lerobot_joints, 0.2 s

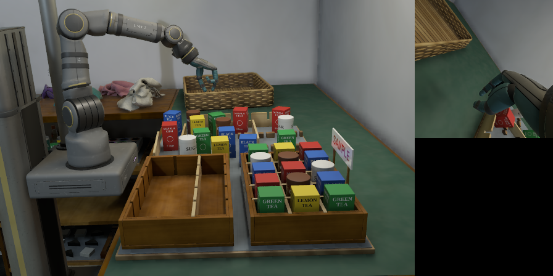R joints 44 -15 71 111 -5 37 24, 440 201 123, 7 -6 -100, 99 14 6, 7, tips 12 25 104, 13 52 106, 5 37 62. Torso joints 381. Base. Camera 480 -1247 415, -3 95 -31, 100 2 -4
{"j1.pos": 44.4, "j2.pos": -14.8, "j3.pos": 70.7, "j4.pos": 111.1, "j5.pos": -5.2, "j6.pos": 37.0, "j7.pos": 23.9, "grip.pos": 9, "thumb_x.pos": 12.3, "thumb_y.pos": 25.1, "thumb_z.pos": 104.4, "index_x.pos": 12.8, "index_y.pos": 52.2, "index_z.pos": 105.5, "middle_x.pos": 5.0, "middle_y.pos": 36.8, "middle_z.pos": 62.1, "t1.pos": 380.5, "forward.pos": 0.0, "left.pos": 0.0, "turn_left.pos": 0.0}

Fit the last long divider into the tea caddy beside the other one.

{"j1.pos": 39.1, "j2.pos": -6.8, "j3.pos": 63.3, "j4.pos": 110.4, "j5.pos": -4.3, "j6.pos": 34.5, "j7.pos": 7.1, "grip.pos": 9, "thumb_x.pos": 12.4, "thumb_y.pos": 25.0, "thumb_z.pos": 104.4, "index_x.pos": 12.6, "index_y.pos": 52.8, "index_z.pos": 105.6, "middle_x.pos": 4.9, "middle_y.pos": 36.7, "middle_z.pos": 61.5, "t1.pos": 380.5, "forward.pos": 0.0, "left.pos": 0.3, "turn_left.pos": 0.0}
